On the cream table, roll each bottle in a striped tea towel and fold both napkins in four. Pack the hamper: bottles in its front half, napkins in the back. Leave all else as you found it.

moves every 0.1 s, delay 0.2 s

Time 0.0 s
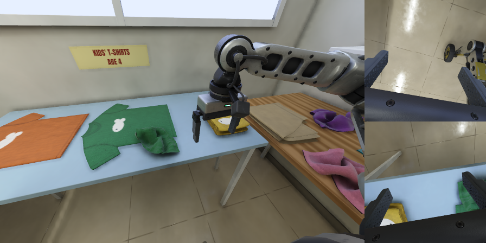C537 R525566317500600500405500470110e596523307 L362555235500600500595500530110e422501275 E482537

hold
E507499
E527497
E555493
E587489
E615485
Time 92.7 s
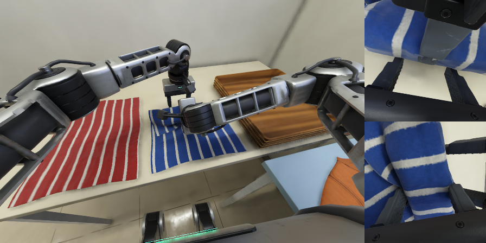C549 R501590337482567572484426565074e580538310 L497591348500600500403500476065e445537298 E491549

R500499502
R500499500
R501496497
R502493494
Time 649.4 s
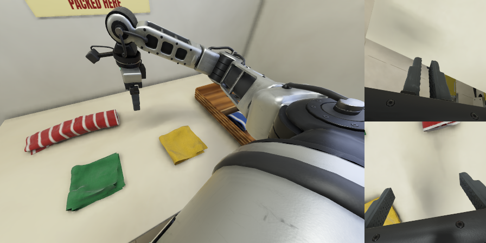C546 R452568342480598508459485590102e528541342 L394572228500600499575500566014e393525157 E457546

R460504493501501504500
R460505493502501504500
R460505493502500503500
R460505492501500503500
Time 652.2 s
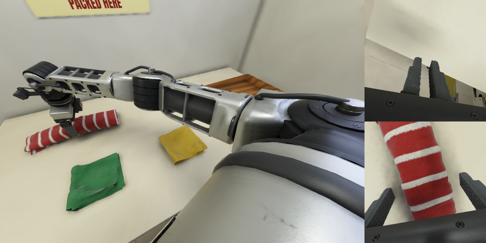C546 R393592334468594513464475590102e481543313 L394572228500600499575500566014e393525157 E457546

R498507501
hold
hold
R499500500500500500488
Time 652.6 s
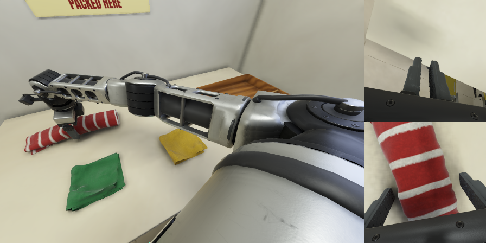C546 R391596335468594513464475590102e479544311 L394572228500600499575500566014e393525157 E457546

hold
hold
hold
R500500500500500500490
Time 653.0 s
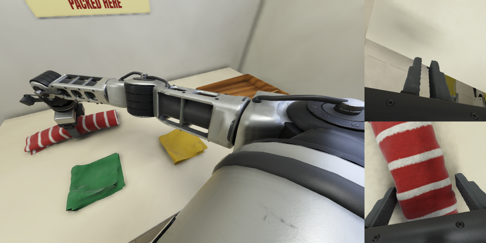C546 R391597335468594513464475590090e479544310 L394572228500600499575500566014e393525157 E457546

hold
R500500500500500500491
hold
R500500499500500500491
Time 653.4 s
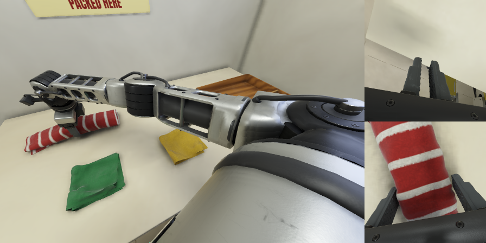C546 R391596335468594513464475590071e479544310 L394572228500600499575500566014e393525157 E457546

hold
hold
R500500500500500500490
hold
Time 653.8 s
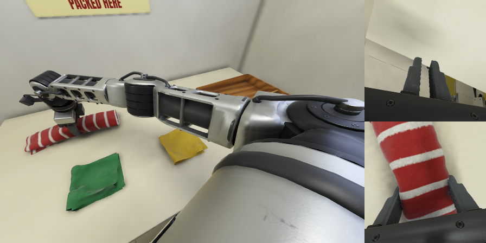C546 R391596335468594513464475590064e479544310 L394572228500600499575500566014e393525157 E457546

R500500500500500500490
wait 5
R500497500
R501495500
R501492500
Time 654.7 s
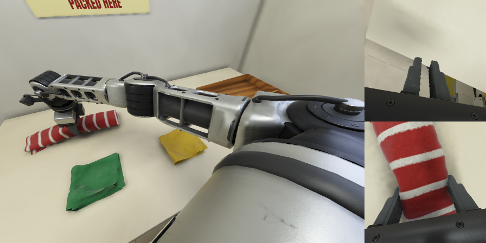C546 R391596334468594513463475590063e479544310 L394572228500600499575500566014e393525157 E457546

R501489501
R501485500
R501483500
R501483500
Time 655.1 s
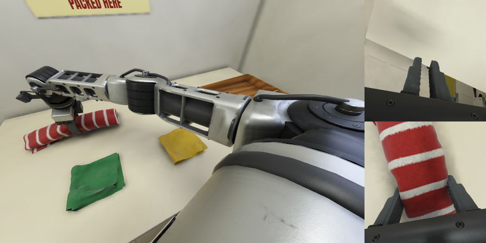C546 R392592335468594513464475590062e480542312 L394572228500600499575500566014e393525157 E457546

R502483500
R502483500
R502484500
R501486500
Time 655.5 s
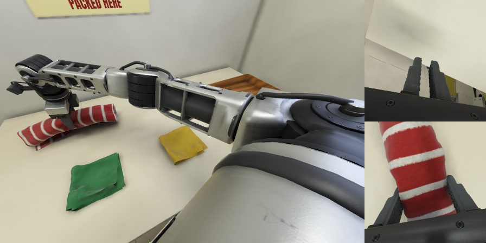C546 R392585335468594513463475590062e481539314 L394572228500600499575500566014e393525157 E457546

R501487499
R501491499
R500494500
hold
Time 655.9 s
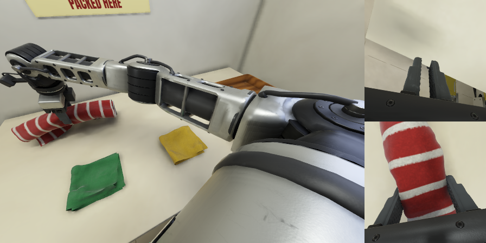C546 R393580334468594513464475590062e481536314 L394572228500600499575500566014e393525157 E457546

R500498500
hold
hold
hold
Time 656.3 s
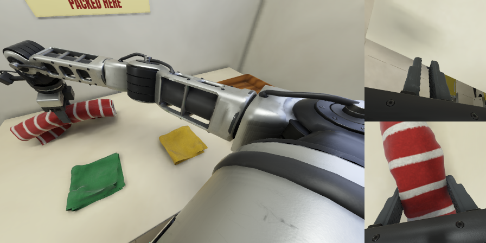C546 R393579335468594513464475590062e481536314 L394572228500600499575500566014e393525157 E457546

hold
hold
hold
hold
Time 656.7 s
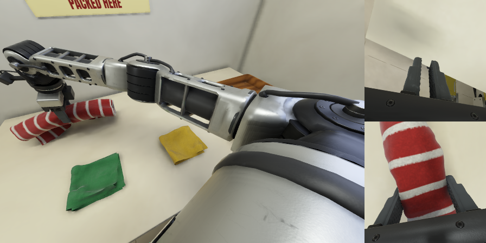C546 R393579335468594513464475590062e481536314 L394572228500600499575500566014e393525157 E457546

hold
hold
hold
hold
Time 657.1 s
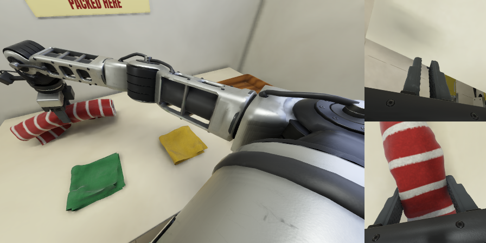C546 R393579335468594513464475590062e481536314 L394572228500600499575500566014e393525157 E457546

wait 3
R502496499
R505492499
R510487499
R513483498499500500500
R515479497
R517476497499499499500
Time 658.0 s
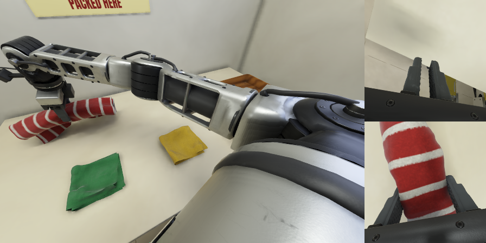C546 R396575334468594513464475590062e485535319 L394572228500600499575500566014e393525157 E457546

R519475497e513496513 Le500499500
R521475497499500499500
R523479497498500499500
R525481498
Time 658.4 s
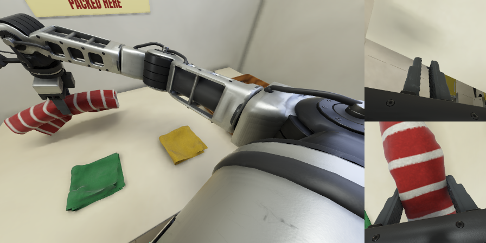C546 R403565333468594511463477590062e491533325 L394572228500600499575500566014e393525157 E457546

R527485499
R529489499499499499500
R530494499498499499500
R531497500498500499500
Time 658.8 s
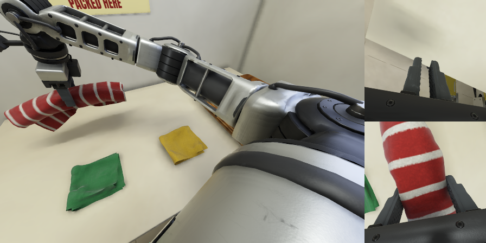C546 R415557332469594510462478590062e500533332 L394572228500600499575500566014e393525157 E457546

R531499501
R531499501499500499500
R531499501
R531498500499499499500
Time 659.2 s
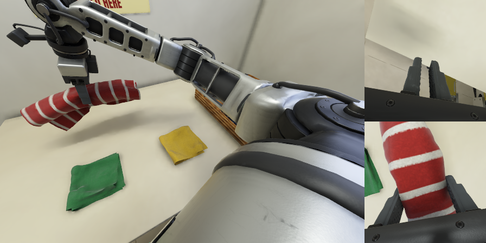C546 R428556332470595508462480590062e511535337 L394572228500600499575500566014e393525157 E457546

R531499500498499499500e529498509
R531499500e530496508
R532499501499500499500e528500506
R532499500e529500505
